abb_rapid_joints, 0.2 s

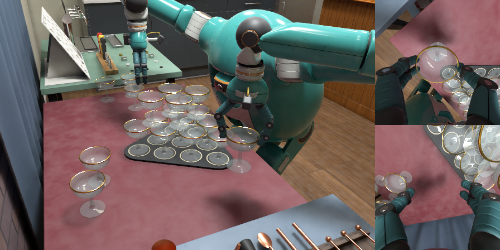R joints 143 80 -87 128 116 -86 9, 392 -164 925, 0 1 -100, 38 93 1, 92, tips 0 -55 145, 12 54 146, -12 54 146. L joints 124 110 -72 137 -66 92 10, 349 307 911, 0 0 -100, 69 -72 0, 71, tips 0 45 145, 12 -43 146, -12 -43 147. Torso joints 327. Base. Camera 803 760 1290, -48 -73 -49, -84 54 1
T_ROB_R: MoveAbsJ [142.5,79.7,-87.4,128.1,115.8,-86.1,9.1], vmax, fine, tool0;
T_ROB_R: g_MoveTo 91.7;
T_ROB_R: Set_thumb [0.0,-55.3,145.2];
T_ROB_R: Set_index [11.5,53.5,146.4];
T_ROB_R: Set_middle [-11.5,53.5,146.5];
T_ROB_L: MoveAbsJ [123.6,109.7,-72.1,136.7,-65.8,92.5,9.9], vmax, fine, tool0;
T_ROB_L: g_MoveTo 71.4;
T_ROB_L: Set_thumb [0.0,45.2,145.2];
T_ROB_L: Set_index [11.5,-43.2,146.4];
T_ROB_L: Set_middle [-11.5,-43.4,146.7];
Set_torso [327.3];
Set_base [0.0,0.0,0.0];

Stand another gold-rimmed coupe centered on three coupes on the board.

T_ROB_R: MoveAbsJ [141.3,87.2,-88.0,131.6,114.8,-86.7,4.5], vmax, fine, tool0;
T_ROB_R: g_MoveTo 92.2;
T_ROB_R: Set_thumb [0.0,-55.4,145.2];
T_ROB_R: Set_index [11.5,53.4,146.6];
T_ROB_R: Set_middle [-11.5,53.4,146.6];
T_ROB_L: MoveAbsJ [127.8,103.4,-71.2,138.8,-62.6,93.3,29.3], vmax, fine, tool0;
T_ROB_L: g_MoveTo 56.4;
T_ROB_L: Set_thumb [0.0,36.4,144.6];
T_ROB_L: Set_index [11.5,-35.7,145.8];
T_ROB_L: Set_middle [-11.5,-35.8,145.7];
